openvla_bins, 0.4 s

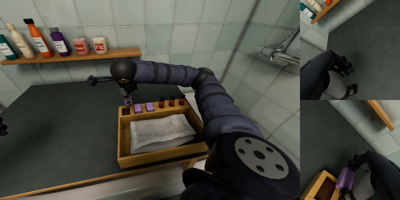R -103 -9 539, 7 73 68, -22 -65 73, 47, tips 15 14 124, 24 76 126, 7 76 125, -10 42 56, -22 41 51. L -411 104 301, 0 77 64, 43 58 -69, 26, tips 14 -26 124, 21 -68 125, 4 -68 125, -13 -68 122, -28 -70 109. Base. Head -39 40. Camera 467, 0 -76 -64

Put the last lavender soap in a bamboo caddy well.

120 153 119 129 133 133 86 128 128 128 128 128 128 128 128 128 128 128 128 128 128 128 128 128 128 128 128 128 71 128 128 128 128 128 128 128 128 128 128 128 128 128 128 128 128 128 128 128 128
